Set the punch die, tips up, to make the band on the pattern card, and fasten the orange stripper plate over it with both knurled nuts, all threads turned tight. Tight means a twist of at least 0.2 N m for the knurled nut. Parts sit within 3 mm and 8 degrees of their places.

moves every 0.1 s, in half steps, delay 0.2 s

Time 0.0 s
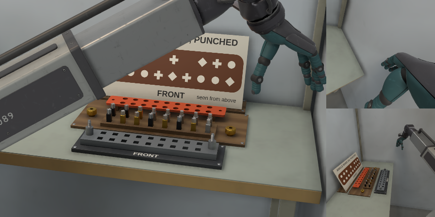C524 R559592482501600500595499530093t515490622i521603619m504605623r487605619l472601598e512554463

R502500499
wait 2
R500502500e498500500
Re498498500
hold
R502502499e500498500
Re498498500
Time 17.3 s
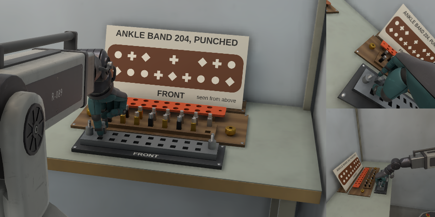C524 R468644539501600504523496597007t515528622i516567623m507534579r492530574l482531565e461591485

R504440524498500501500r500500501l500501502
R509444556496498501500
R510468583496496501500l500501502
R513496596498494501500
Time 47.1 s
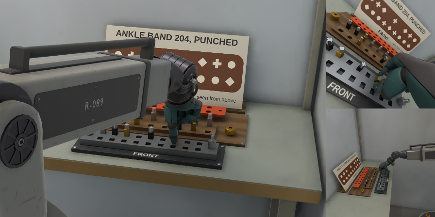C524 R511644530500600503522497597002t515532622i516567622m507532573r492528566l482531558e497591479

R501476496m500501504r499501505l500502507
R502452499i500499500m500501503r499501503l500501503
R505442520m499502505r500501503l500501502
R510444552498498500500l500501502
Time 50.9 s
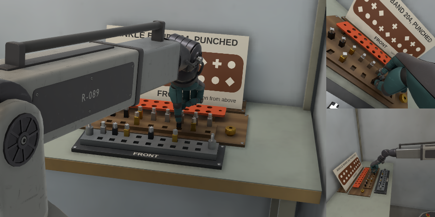C524 R514640551500600501520499598000t516541622i516563622m506535584r492530573l483531564e502589500

R513454429504504501500m500498496r500499496l501500496
R517482407504504501500m501499496r500499496
R519508408502504500500m501499496r500499496
R513536437m500499496r500500496l500501498
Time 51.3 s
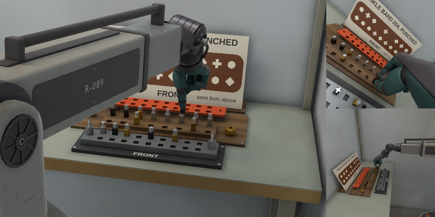C524 R516628540500600503521497598000t516541622i516563622m506534581r492528568l484530559e502578491

R507552471500500500500
R504548493m500499496
R502534499
R502518500m501499496r499501498
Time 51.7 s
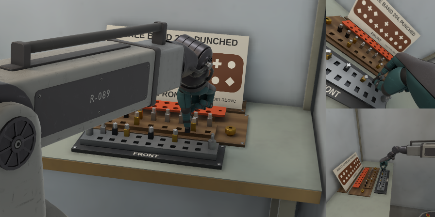C524 R518636529500600504522496597000t516541622i516563622m506534578r492528565l483531557e503583478

Rm500499496
hold
Rm500499496
R500500500
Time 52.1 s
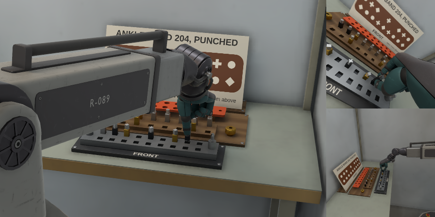C524 R519639529500600504522496597000t515541622i516563622m507533574r492529564l483531556e503587478

R500504498502500499500
R501508496507500498500
R501510496
R500510498
R500510500
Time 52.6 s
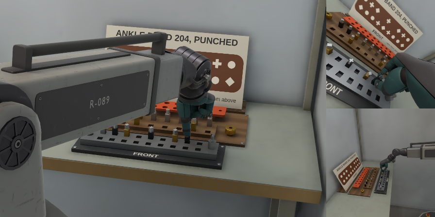C524 R518640529501600506522494597000t515541622i516563622m507532571r492529564l483531556e502588476

R502510500
R502508500
R502508500
R502508500
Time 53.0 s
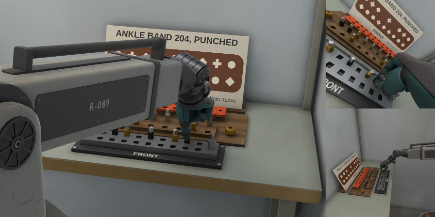C524 R518642528502600507522493597000t515541622i516563622m507532571r492529564l483531556e502590476

R502508500
hold
hold
hold
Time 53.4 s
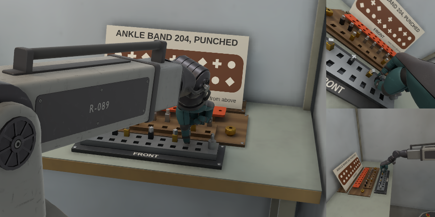C524 R518644528502600507522493597000t515541622i516563622m507532571r492529564l483531556e502592476

hold
Rt502509497i501491498r500500499
Rt500503499i500496499
Rt500499500i500501500r499500500
Rr499500500
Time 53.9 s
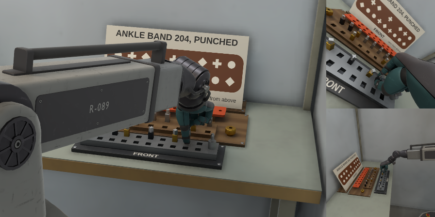C524 R518644528502600507522493597000t516540622i516563622m507532571r492529564l483531556e502592476

Ri500501500r500500499
Rt500499500i500501500r500500499
Rt500498499i500503500
Rt500497499
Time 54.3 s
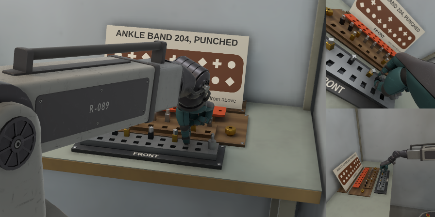C524 R518644528502600507522493597000t515539622i516565622m507532570r492529565l483531556e502592476

Rt500496500i500503500m500500503r500500503l500500503
Rt500492501i500503501m500499507r500501505l500500504
Rt500492501i499503501m500502510r500501505l500500506
R502498500m500502506l500500509
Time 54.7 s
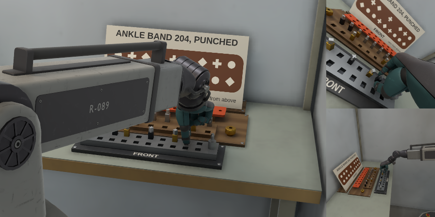C524 R518644528502600507522493597000t515535621i516568622m507532572r492529567l483531558e502592476

R502492500t500497500i499500500m500501504r500501503l499500505
R502470500i500499500m499501503r500501503l500500506
R503448503i500498500r499501503
R515442524498500501500i500497500m500501503r499501503l500501504
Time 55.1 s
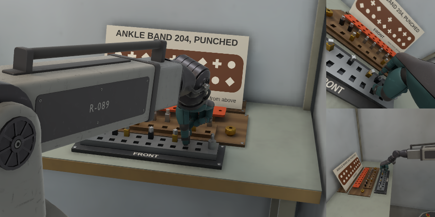C524 R518643528502600507522493597009t515528622i515570623m507533580r492530572l482531565e502591476

R531446551496498501500m500501503r499501503
R543468575496496501500m500501503l500501502
R550490589496496501500m500501503l501501502
R554506592496498501500m500501502r500500501
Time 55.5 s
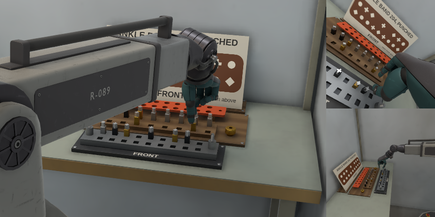C524 R522631536501600505522495598008t515528622i515567623m506535584r491531577l481532569e506581482

R551516587496498501500
R535532558m500501501
R516548527500500500500
R505548505500500500500
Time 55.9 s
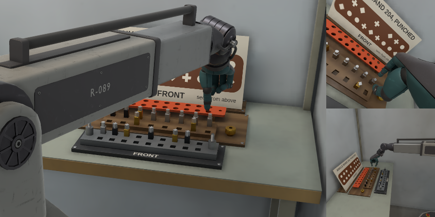C524 R533633555500600501519500598009t515528622i515567623m506536586r491532578l482532570e517581503

R502538500
R502532499
R502526499
R500516498
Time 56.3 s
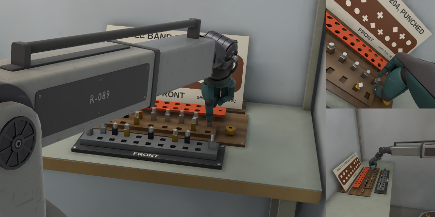C524 R534642557500600500519500598009t515528622i515567623m506536587r491532579l482532570e520589507

R500506500
hold
hold
Rt500502500i500498500
R502500499t500505500i501494499
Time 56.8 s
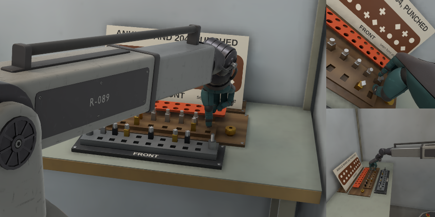C524 R534645557500600500519500598009t515528622i515567623m506536587r491532579l482532570e519592507

Rt500505500
Rt500505500i500497500
Rt500505500i500502500
Rt500504500i500502500
Rt500504500i500498500
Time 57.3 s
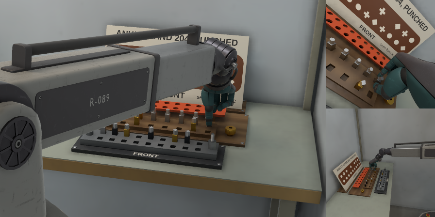C524 R534645556500600500519500598001t515533622i516562622m506536587r491532579l482532570e519592507

Rt500504500i500499500
Rt500505500i500501500
Rt500502499i500502500
Rt500506497i500496499m500499497r500499497l501500499
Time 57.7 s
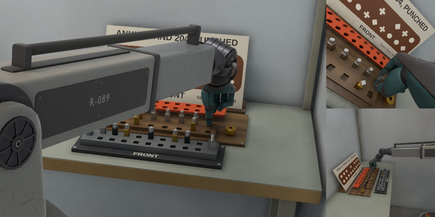C524 R534645556500600500519500598000t515537622i516563622m506536587r491532579l482532570e519592507

Rt501510495i501491498m500498496r500499496l501499496
Rt501511495i501490498m500498496l502499496
R502488500t501510496m500498496r500499496l502499496
R502474500m500498496r500499496l502500496
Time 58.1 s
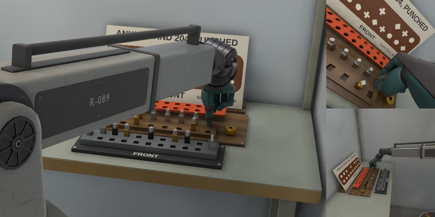C524 R534645556500600500519500598000t515540621i516563622m506536586r491531577l482532569e519592507

R500454500t501512496i502489497m500498496r500499496l501499496
R501436496m500498496r500499496l501499496
R494432474m500499496r500499496l501499496
R486442447502502500500i501490498m501499496r500499496
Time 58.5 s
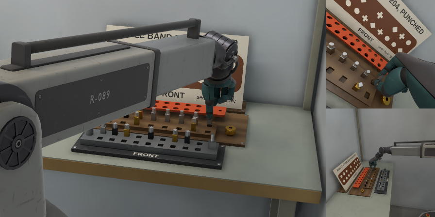C524 R534639557500600500519500598000t515540621i516562622m506535582r491530573l483531563e519587507

R478464422504504499500m501499496r500499496l500501498
R475488409504504499500m500499496r500500496
R474506405502504500500m500499496r500500496l500501499
R475518409m500499496r500500496
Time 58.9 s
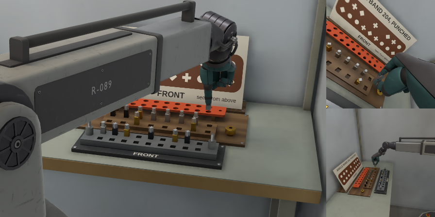C524 R531628546501600502521498598000t516540622i516562622m507534579r492529569l484530559e515577496

R484534440m500499496r500500496
R494550474m500499496
R501546494m500499496
R502534500500500500500
